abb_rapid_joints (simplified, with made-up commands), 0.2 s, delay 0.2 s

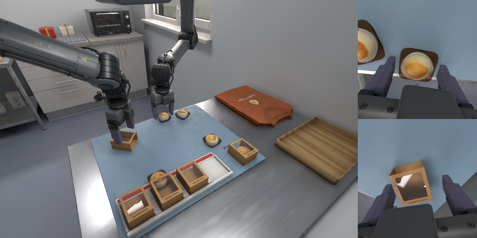R joints 48 59 -107 124 -51 -45 113, 193 -248 92, 0 0 -100, 48 -88 0, 84. L joints -8 15 -67 103 11 -86 39, 152 -17 44, -1 0 -100, -32 -95 0, 74. Torso joints 602. Base. Camera 688 -473 532, -55 58 -59, 72 69 1
T_ROB_R: MoveAbsJ [48.0,58.8,-106.9,123.7,-50.8,-45.4,112.6], v10, fine, tool0;
T_ROB_R: g_MoveTo 84.0;
T_ROB_L: MoveAbsJ [-7.5,15.4,-67.3,102.7,11.1,-85.8,38.5], v10, fine, tool0;
T_ROB_L: g_MoveTo 74.2;
Set_torso [602.1];
Set_base [0.0,0.0,0.0];

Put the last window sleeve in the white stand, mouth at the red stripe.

T_ROB_R: MoveAbsJ [47.4,59.2,-110.1,125.8,-47.9,-48.4,107.3], v80, fine, tool0;
T_ROB_L: MoveAbsJ [-7.5,15.4,-67.4,102.5,11.1,-85.6,38.5], v10, fine, tool0;
Set_torso [603.3];
Set_base [0.1,0.0,0.0];
